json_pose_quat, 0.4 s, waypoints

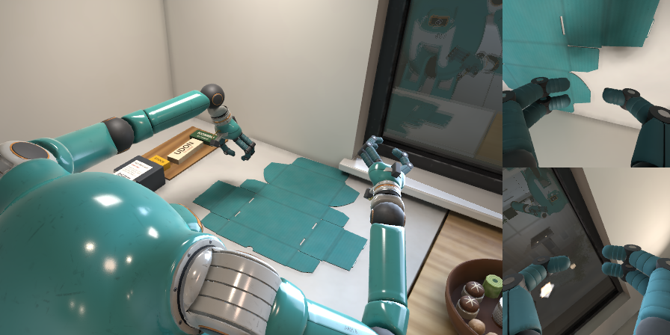R 687 -257 295, 92 34 22, -40 84 38, 37, tips 0 -28 130, 12 26 131, -12 26 131. L 669 181 118, 25 -23 -94, 8 97 -22, 37, tips 0 28 130, 12 -26 130, -12 -26 130. Base. Camera -271 -451 847, 70 44 -56, 53 -85 1
{"right": {"position": [0.687, -0.257, 0.295], "rotation": [0.726, 0.013, 0.625, 0.285], "gripper": 0.037, "thumb": [0.000, -0.028, 0.130], "index": [0.012, 0.026, 0.131], "middle": [-0.012, 0.026, 0.131]}, "left": {"position": [0.669, 0.181, 0.118], "rotation": [0.132, 0.023, 0.984, -0.115], "gripper": 0.037, "thumb": [0.000, 0.028, 0.130], "index": [0.012, -0.026, 0.130], "middle": [-0.012, -0.026, 0.130]}, "base": [0.000, 0.000, 0.000]}

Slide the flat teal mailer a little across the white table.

{"right": {"position": [0.717, -0.172, 0.243], "rotation": [0.631, -0.125, 0.734, 0.216], "thumb": [0.000, -0.029, 0.130]}, "left": {"thumb": [0.000, 0.028, 0.129], "index": [0.012, -0.026, 0.131], "middle": [-0.012, -0.026, 0.131]}}
